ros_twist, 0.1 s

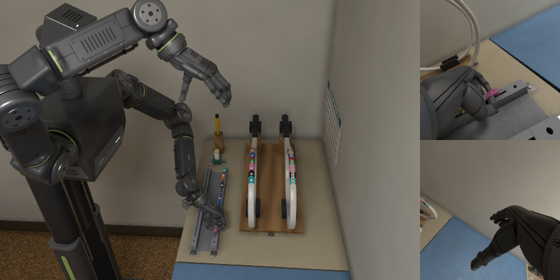R 484 -143 722, 0 0 -100, 100 0 0, 81, tips 13 -10 103, 18 89 104, 3 90 105, -11 90 102, -24 88 86. L 411 95 35, 9 -34 -94, -99 -11 -5, 3, tips 14 -27 90, 16 -48 91, 5 -36 61, -9 -34 55, -18 -33 49. Base. Camera 683 -836 1097, -23 80 -56, 97 22 -8

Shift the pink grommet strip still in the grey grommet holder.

right_twist: {linear: {x: 0.000, y: 0.000, z: 0.000}, angular: {x: 0.00, y: 0.00, z: 0.00}}
right_gripper: {position: 0.081}
right_thumb: {thumb_x: 0.000, thumb_y: 0.000, thumb_z: 0.000}
right_index: {index_x: 0.000, index_y: 0.000, index_z: 0.000}
right_middle: {middle_x: 0.000, middle_y: 0.000, middle_z: 0.000}
right_ring: {ring_x: 0.000, ring_y: 0.000, ring_z: 0.000}
right_little: {little_x: 0.000, little_y: 0.000, little_z: 0.000}
left_twist: {linear: {x: 0.000, y: 0.000, z: 0.024}, angular: {x: 0.00, y: 0.00, z: 0.00}}
left_gripper: {position: 0.000}
left_thumb: {thumb_x: 0.000, thumb_y: 0.000, thumb_z: 0.000}
left_index: {index_x: 0.001, index_y: 0.012, index_z: -0.001}
left_middle: {middle_x: 0.000, middle_y: 0.000, middle_z: -0.014}
left_ring: {ring_x: 0.000, ring_y: 0.000, ring_z: -0.014}
left_little: {little_x: 0.004, little_y: 0.000, little_z: -0.010}
cmd_vel: {linear: {x: 0.000, y: 0.000}, angular: {z: 0.00}}
